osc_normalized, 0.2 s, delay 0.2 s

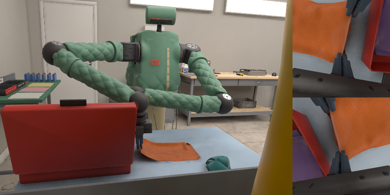R 726 -259 65, -6 6 -100, 12 99 5, 3. L 615 -246 64, 21 3 -98, -12 -99 -6, 3. Base. Camera 1623 -450 504, -95 23 -22, 22 97 4

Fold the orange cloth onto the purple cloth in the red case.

[-0.004, 0.008, 0.002, 0.000, 0.000, 0.000, 0.99, 0.000, 0.000, 0.000, 0.000, 0.000, 0.000, 0.98, 0.000, 0.000, 0.000]
